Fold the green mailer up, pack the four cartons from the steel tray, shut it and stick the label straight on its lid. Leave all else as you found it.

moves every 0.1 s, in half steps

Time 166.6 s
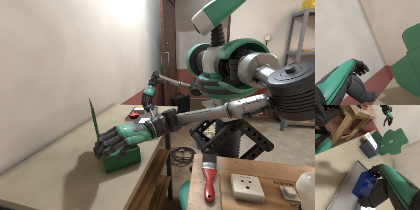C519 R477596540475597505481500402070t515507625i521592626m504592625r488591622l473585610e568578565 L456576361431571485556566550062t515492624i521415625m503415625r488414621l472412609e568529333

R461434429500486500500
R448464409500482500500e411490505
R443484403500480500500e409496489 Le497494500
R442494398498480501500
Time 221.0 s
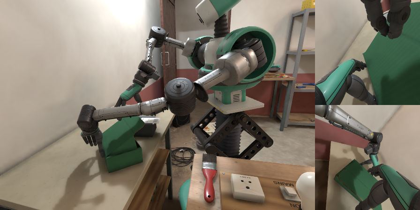C519 R465572428500600501416500446096t515488623i521605624m504606626r487607622l473602604e498487518 L428604412507600503547499412096t515512623i521394624m504394625r488393622l472396602e515542382

hold
hold
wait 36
R493522498504500489500e488530491 L499498498
R484542495510500480500e481554485 L498498497
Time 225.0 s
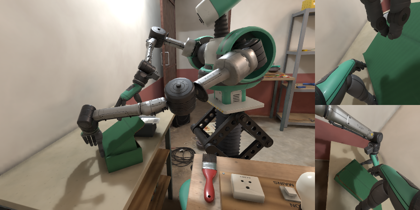C519 R465574428502600501416502446096t515488623i521605624m504606626r487607622l473603603e497488518 L428604412507600503547499412096t515512623i521394624m504394625r488393622l472396602e514541382

R480542493509498483500e481556485 L498498497
R480526493e488542491
R486518495496500505500e493528500 L500498500501500502500
R497522500493500513500e494524509
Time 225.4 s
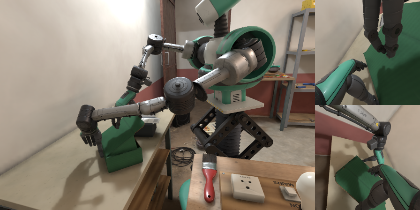C519 R462580427510599506417511445096t515488623i521605624m504606626r487607622l473603603e495498516 L427604411507600503547499412096t515512623i521394624m504394625r488393622l472396602e514541382

R500524500489500516500
R497524500489500519500
R493526498484500522500
R490524497482500526500t500505502
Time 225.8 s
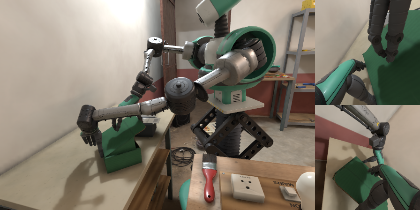C519 R461585427497600497417496445096t516483621i521605624m504606626r487607622l473603603e494502519 L427603411506600503547500412096t513512623i520394624m504394625r488393622l472396602e514541382

R485524497484500525500t499507503
R477522493485502524500t499511504 Lt504501500i503500500
R469522489489500519500t498516506e496534495 Lt506501500
R459522486t496520507 Lt509502500i504500500
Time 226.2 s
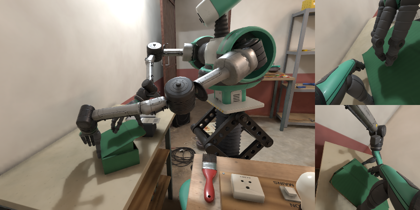C519 R459589425483598488418479446096t519473617i521605624m504606626r487607622l473603603e493509521 L427603411505600503548500412096t507511622i516394624m504394625r488393622l472396602e514541382

R452522484500500503500t495526509 Lt512502501i507500501
R452518486502502499500t492532511e498526481 Lt516503501i509500501
R484500499498502504500t493532510e500526510 L509504508499502498500t517502501i509499501
R525478513494500509500t496520504 L506502505t512501500i506499500
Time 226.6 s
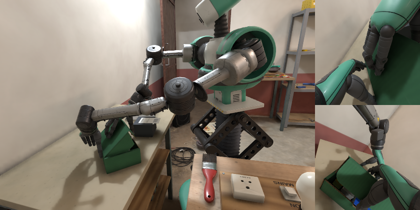C519 R453593423483598488418479446096t513495625i521606624m504606626r487607622l473603603e493513518 L427603411506600504547501412096t516513623i522395624m504394625r488393622l472396602e514541382

R541460521498500501500t498511502
R539456518506500488500t500504501 L505500504
R533456513513500480500t501498500 Lt503500500
R529454508512498483500t502495499 Lt502500500i500499500
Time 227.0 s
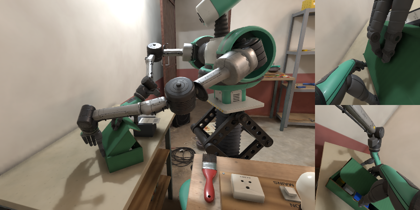C519 R460586426485598489418482446089t511502626i521606624m504606626r487607622l473603603e493507523 L428603412506600503547500412096t521513623i525394624m504394625r488393622l472396602e515541382

R521440504498498504500t503493499e507458520 Lt500499500i499499500
R512430503482496529500t502497499i499497501m500497500r500497500l500497502 Lt498499500i497500500
R509446506474496538500t502502499i500492501m500492500r500491500l500493504 Li497500500
R510470510475496537500t501508499i500488501m500489500r500488500l500490505 Lt497500500i497500500
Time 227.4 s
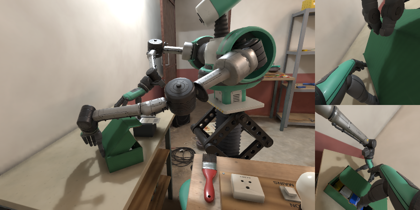C519 R463574427478596485420473446093t514496625i521604625m504605626r487605622l473601604e495503529 L428604412506600503547500412096t520512623i523394624m504394625r488393622l472396602e515541382

R513488510477498533500i500488500m500489500r500488500l500490504 Lt496500500
R513492510479498531500t500504500i500489500m500488500r500488500l500491503e503540528 Lt496500500
R510496507486498521500i500490500m500488500r500489500l500496501e503526520
Rt500501498i500495500m500495500r500495500l500496500e502512509
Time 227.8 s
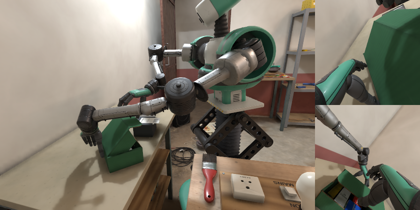C519 R464571429458586470430449451069t515505626i521588626m504590626r487589622l473589609e495510535 L428604412506600503547500412096t516512623i521394624m504394625r488393622l472396602e515541382

R502500499498500501500t500507499i500496500m500495500r500497500
R499500498t501515499i500492499m500495499l500498500
Rt500499500i500499500m500498500
Rt500501500i500501500m500499500r500499500
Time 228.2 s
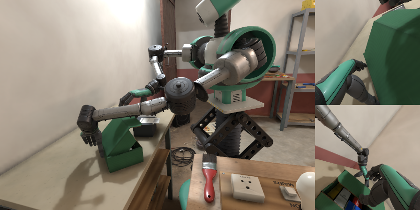C519 R465571428457585469431447451052t516514624i521580625m504582625r487584622l473586609e495511535 L428604412506600503547500412096t515512623i521394624m504394625r488393622l472396602e515541382

R493494498t499497500m500501500 L504498502
R477484490500498500500 L508500504
R475486487e498486491 L508500504
R484502492
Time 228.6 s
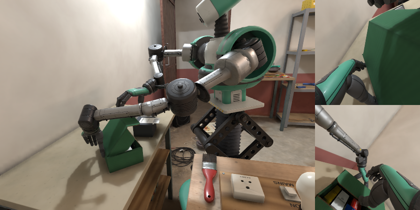C519 R462569427457585469431447451059t515509624i521583625m504583625r487584622l473586609e495510534 L429604412506600503547500412096t515512623i521394624m504394625r488393622l472396602e516542380

R497526500
R502548503t500503500
R502562503e497538492 Li502501500
R497566500t500502500e496538485
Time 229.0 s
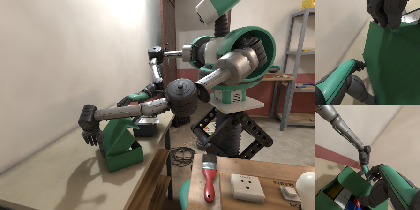C519 R461577427457585469431447450058t515510624i521583625m504583625r487584622l473586609e495515533 L429604412506600503547500412096t515512623i520394624m504394625r488393622l472396602e516542380

R487558493505500494500 Li502500500
R477546487514500482500
R473528485521500474500t499502500 Li502499500
R473518485519500473500
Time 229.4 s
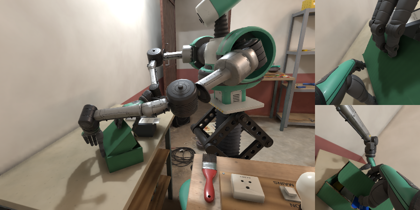C519 R458587425467591476426459447059t516509624i521583625m504583625r487584622l473586609e494515527 L429604412506600503547500412096t515512623i520395624m504394625r488393622l472396602e516542380

R475514487516500475500t499504500e496462458 L503500500
R476510488516500478500
R480510490515500481500t499506500
R487514493512500486500t499507500i500498500e499494473
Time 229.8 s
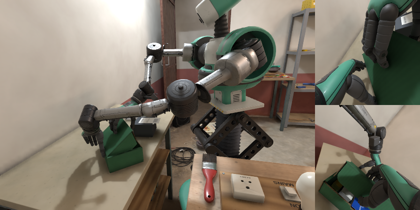C519 R454589423482597487421477443062t516507624i521584625m504583625r487584622l473586609e493508519 L429604412506600503548500412096t515512623i520395624m504394625r488393622l472396602e516542380

R497524500504498495500t499508500e499522498 Li503499499
R508532507495498506500t499509500i500497500e499550518
R512532509493500510500e500552523
Rt499510500m500498501e501532514 Li503500500
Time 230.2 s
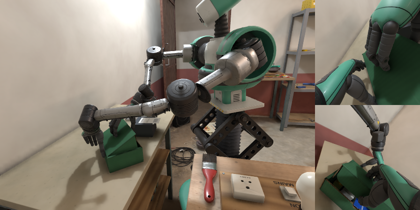C519 R455593423480597485422475443061t515508624i521584625m504585625r487584622l473586609e493515521 L429604412506600503548500412096t515512623i521395624m504394625r488393622l472396602e516542380

R502510503498500501500i500497501 Li503502501
R501506502500500500500m500497501 Li503504502
Rt499510499 Li502505502
Ri500496500m500496500 Li502507502
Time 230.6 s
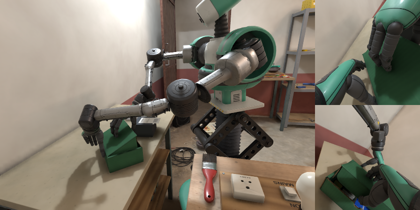C519 R455594423478596484422473443060t515509625i521584626m504585626r487584622l473586609e493517522 L429603412506600503548500412096t515512623i521396624m504394625r488393622l472396602e516542380

Li502507502
Li502507502
Li502507502
Rm499496500 Li502507502
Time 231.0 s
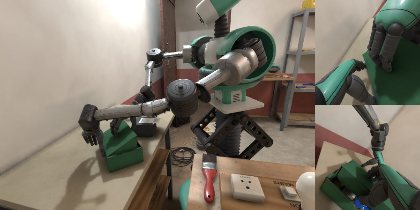C519 R455594423478596484422473443058t515511624i521583626m504584625r487584622l473586609e493517522 L429603412506600503548500412096t515512623i521401626m504394625r488393622l472396602e516542380

Ri500496499m499495500
hold
Rm500495500
hold
Rm500495500
Li502503500
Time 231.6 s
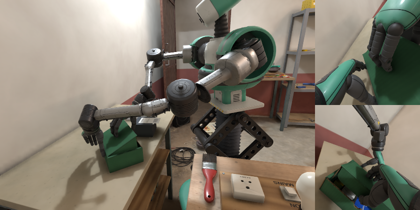C519 R455594423478596484422473443057t515511624i521583625m504584625r487584622l473586609e493517522 L429603412506600503548500412096t515512623i521403626m504394625r488393622l472396602e516542380

Li502502500
Ri500497501
Rt500508500m500494500 Li502503501
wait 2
Li502502501
hold
Rt500507499m500494499
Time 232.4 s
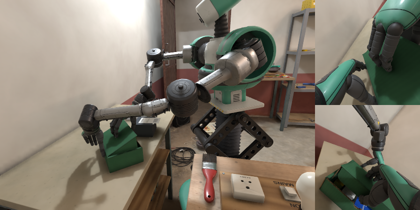C519 R455594423478596484422473443057t515511624i521582626m504583625r487584622l473586609e493517522 L429603412506600503548500412096t515512623i521403627m504394625r488393622l472396602e516542380

Li502502500
Ri499497499 Li503501500
R501506502 Li503500500
Li502499500
Ri500498500
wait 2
Li502500500
hold
Li501499500
Ri500499501
hold
Rm500495500
Rt501507500 Li502499499
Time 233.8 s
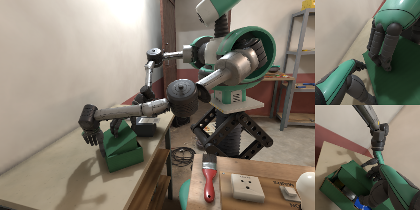C519 R455594423478596484422473443057t515511624i521583626m504583625r487584622l473586609e493517522 L429603412506600503548500412096t515512623i521401626m504394625r488393622l472396602e516542380

hold
Li502498499
Rt500506500i500499500 Li501499500
Li501501501
hold
Li501501500
hold
Ri500499500 Li502500500
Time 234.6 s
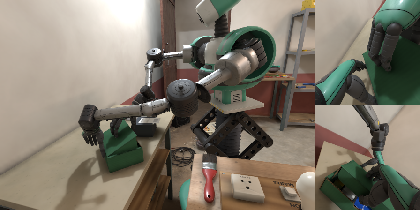C519 R455594423478596484422473443057t515511625i521583625m504583625r487584622l473586609e493517522 L429603412506600503548500412096t515512623i521401626m504394625r488393622l472396602e516542380

Ri500499499 Li502500500
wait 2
Li501501501
Li501502501
hold
Li501501500
Ri501499501
Rt500506499 Li502499500
hold
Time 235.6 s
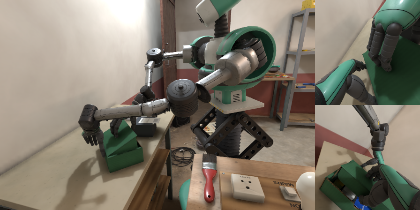C519 R455594423478596484422473443057t515511624i522583626m504583625r487584622l473586609e493517522 L429603412506600503547500412096t515512623i521401626m504394625r488393622l472396602e516542380

hold
Ri500499500 Li502500500
Li501499499
hold
Rt500505500i499500500 Li501498499
Li501499500
Li501501501
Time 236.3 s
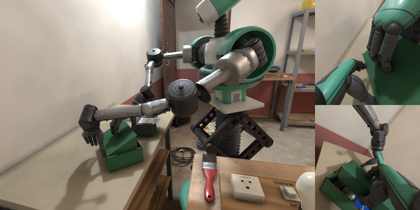C519 R455594423478596484422473443057t515510624i521583626m504583625r487584622l473586609e493517522 L429604412506600503547500412096t515512623i521401625m504394625r488393622l472396602e516542380

hold
Rt500506500
Li502501500
Li502500500
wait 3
Ri501499500 Li501499500
hold
Rm500496500
Li501500499
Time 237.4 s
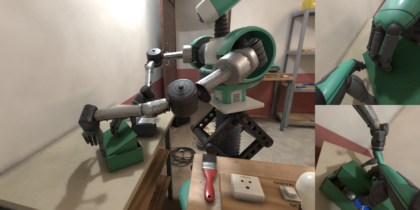C519 R455594423478596484422473443057t515510624i521583625m504583625r487584622l473586609e493517522 L429603412506600503547500412096t515512623i521400626m504394625r488393622l472396602e516542380

Li501499499
R505506504504500495500i500499499
R514506509507500492500t500507500 L500500500i501499500
R519508511509500488500 Li501501501
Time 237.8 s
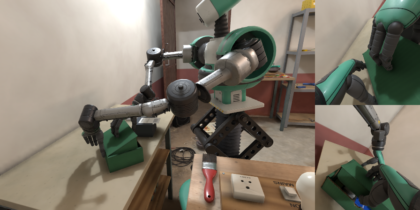C519 R456594424481597486421476443059t515511624i521584625m504586626r487584622l473586609e493516522 L429604412506600503547500412096t515512623i521399625m504394625r488393622l472396602e516542380

R520510510511500484500t500506500i499498500e500476493 Li501502501
R515514506516498478500m500491499 Li500497499
R507516502521500471500t500505500m501490499e498480468 Li500494498
R500520500524500466500i500498501m501489499e499502466 Li500493498
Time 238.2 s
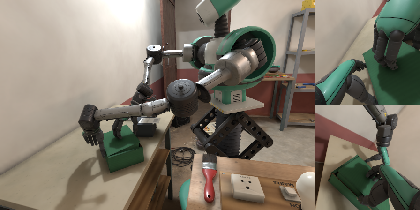C519 R458596425495600496419494441060t516510625i521583625m504587626r487584622l473586609e493511519 L429603412506600503547500412096t515512623i521396625m504394625r488393622l472396602e516542380

R499522498526500465500i500498501m501488499e500522467 Li500495499
R502518499519500473500t499506499i500500501e499524473
R503512500511500484500t499498500m500499500 Li499500500
Rt500495500i501501500m500505500 Li500501500
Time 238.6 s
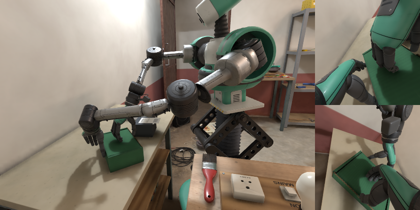C519 R458597425509599506420511442050t515515624i520583626m504577625r487584622l473586609e493514514 L429604412506600503547500412096t515512623i521394624m504394625r488393622l472396602e516543380

Rt500495500m500507500
hold
hold
Ri501500500
Li500496499
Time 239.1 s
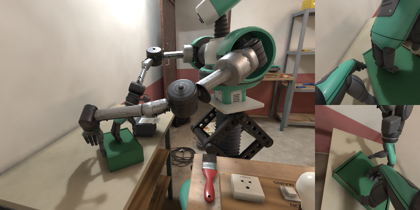C519 R458597425509599506420511442057t515511624i520583625m504583625r487584622l473586609e493514514 L429603412506600503547500412096t515512623i521398625m504394625r488393622l472396602e516543380

hold
Ri502500501
Rm499500501
hold
hold
hold
Rm500501500
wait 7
Ri501501501
hold
hold
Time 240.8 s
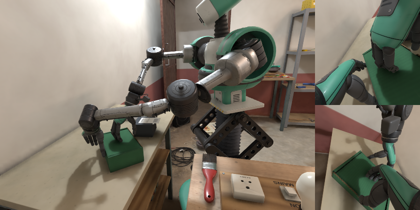C519 R458597425509599506419511442057t515511624i521583625m504583625r487584622l473586609e493514514 L429603412506600503547500412096t515512623i521394624m504394625r488393622l472396602e516543380

hold
Ri501501500
hold
hold
hold
hold
Rm500499500
hold
hold
Ri501502500
hold
hold
hold
Rm500501500
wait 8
Rm500500501
hold
Ri501501501
Rm500501501
hold
hold
Ri501501500
Rm500501500
hold
hold
hold
hold
hold
Rm500502500
hold
hold
Ri501501500
hold
hold
hold
hold
hold
Rm501501501
hold
hold
R504486509493488508500
R503458518483480521500
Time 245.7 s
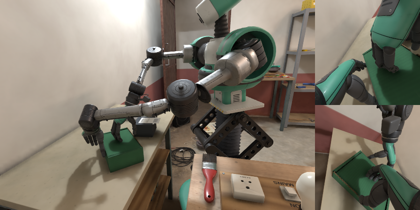C519 R459597426508600505421509440058t515511624i522584625m505584626r487584622l473586609e493514516 L429604412506600503547500412096t515512623i521394624m504394625r488393622l472396602e516543380

R498434524476476528500m500499500
R501434522477476525500i499499500
R501456514485484517500m499499499
R501482504493492508500
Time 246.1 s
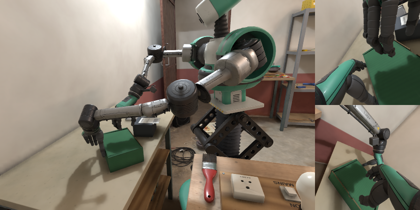C519 R458585429491599490431487429057t515511624i521583625m505583626r487584622l473586609e494511530 L429603412506600503547500412096t515512623i521394624m504394625r488393622l472396602e516543380

hold
hold
hold
hold
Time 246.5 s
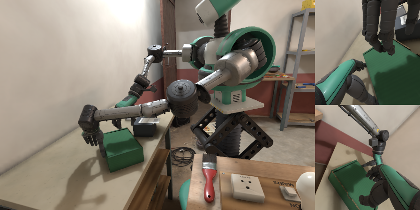C519 R458585429490599490432486428057t515511624i521583625m504583625r487584622l473586609e494511531 L429604412506600503547500412096t515512623i521394624m504394625r488393622l472396602e516543380

hold
hold
Rt500499500i500501500m500498500
Rt500494501i499508501m500487495r500492498l500498500
Rt500485500i496516500m501471480r501470486l502480499
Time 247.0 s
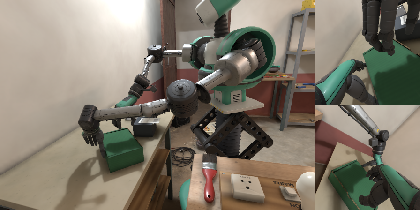C519 R458585429490599490432486428058t515509625i521585626m504579624r487582621l473585609e494511531 L429604412506600503547500412096t515512623i521394624m504394625r488393622l472396602e516543380

Rt500481499i495519498m502467462r502461466l506458483
Rt500483498i495514497m502475461r502467455l506458462
Ri498507498m501489472r502486460l504475456
Rr501497478l501495472
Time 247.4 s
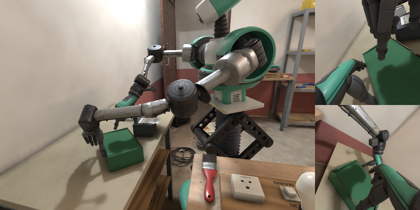C519 R458585429490599490432486428070t515490623i515604624m506545584r489540581l479539582e494511531 L429604412506600503547500412096t515512623i521394624m504394625r488393622l472396602e516543380

Ri500501500m500499494l500500489
Rm500500497
Rl501500498
Rl501500498
hold
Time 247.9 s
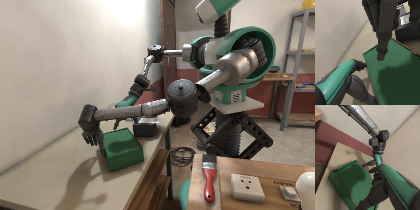C519 R458585429490599490432486428072t515487623i515606624m506543574r490540566l479538562e494511531 L429604412506600503547500412096t515512623i521394624m504394625r488393622l472396602e516543380

Rl500500498
hold
hold
Rl500501499
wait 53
L492474493
L486446488
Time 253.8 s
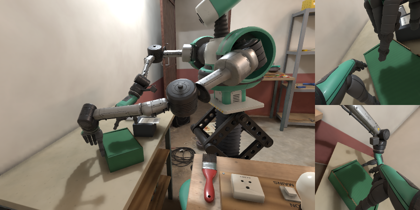C519 R458585429490599490432486428072t515487623i515606624m506543574r490540566l479539560e494511531 L428601411506600503547500412096t515512623i521394624m504394625r488393622l472396602e516542380

L493412480
L509404478
L511430484
L506472495
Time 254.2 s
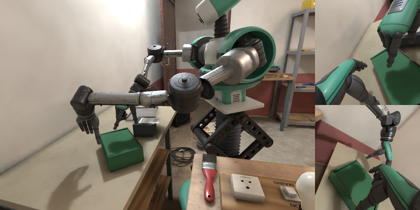C519 R458585429490599490432486428072t515487623i515606624m506543574r490540566l479539560e494511531 L429586408506600503547500412096t515512623i521394624m504394625r488393622l472396602e516536373

hold
hold
L500500500
hold
